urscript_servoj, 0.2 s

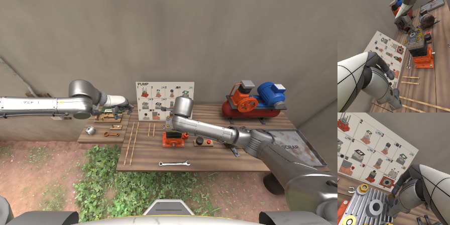R joints 43 29 -62 115 14 -103 88, 588 -68 219, 0 1 -100, 97 -25 0, 1, tips 18 38 122, 20 63 123, 7 48 68, -11 47 60. L joints 65 80 -86 129 61 -32 24, 549 235 278, 0 0 -100, -61 79 0, 13, tips 16 -30 122, 18 -72 123, 7 -47 80, -11 -43 71. Torso joints 845. Base. Head 0 49. Camera 133 1 781, 66 0 -75, 0 -100 0
servoj([0.7447, 0.4985, -1.0758, 2.0108, 0.2439, -1.7944, 1.5355]) # right
rq_move(252) # right
set_thumb([0.018, 0.038, 0.122]) # right
set_index([0.020, 0.063, 0.123]) # right
set_middle([0.007, 0.048, 0.068]) # right
set_ring([-0.011, 0.047, 0.060]) # right
servoj([1.1322, 1.3893, -1.4948, 2.2474, 1.0693, -0.5616, 0.4132]) # left
rq_move(222) # left
set_thumb([0.016, -0.030, 0.122]) # left
set_index([0.018, -0.072, 0.123]) # left
set_middle([0.007, -0.047, 0.080]) # left
set_ring([-0.011, -0.043, 0.071]) # left
set_torso([0.845])
set_base([0.000, 0.000, 0.0000])
set_head([0.0009, 0.8499])

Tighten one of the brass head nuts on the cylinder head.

servoj([0.7497, 0.4991, -1.0797, 2.0063, 0.2548, -1.7897, 1.5200]) # right
rq_move(248) # right
set_index([0.020, 0.064, 0.123]) # right
set_ring([-0.011, 0.046, 0.060]) # right
rq_move(221) # left
set_thumb([0.016, -0.029, 0.122]) # left
set_index([0.017, -0.072, 0.123]) # left
set_middle([0.006, -0.048, 0.080]) # left
set_ring([-0.011, -0.043, 0.072]) # left
set_base([0.000, 0.000, -0.0001])
